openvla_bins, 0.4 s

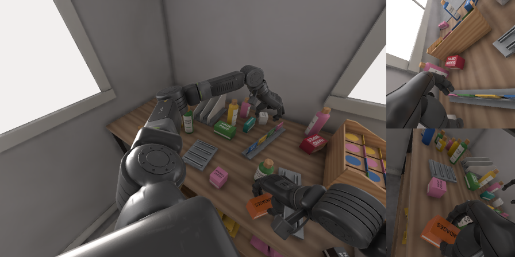R 217 223 439, 6 75 66, -30 -62 72, 36, tips 15 21 124, 24 72 125, 7 72 125, -10 40 59, -21 40 53. L 333 -55 653, 13 57 81, -95 -16 27, 56, tips 15 -11 124, 24 -82 126, 7 -82 125, -10 -40 66, -21 -39 60. Base. Head 67 40. Camera 564, -6 -75 -66

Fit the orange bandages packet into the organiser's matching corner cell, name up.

180 136 81 129 155 152 56 128 128 128 128 128 128 128 128 128 128 129 127 128 129 127 128 126 129 128 128 127 147 128 128 128 128 128 128 128 128 128 128 128 128 128 128 128 128 128 128 128 128
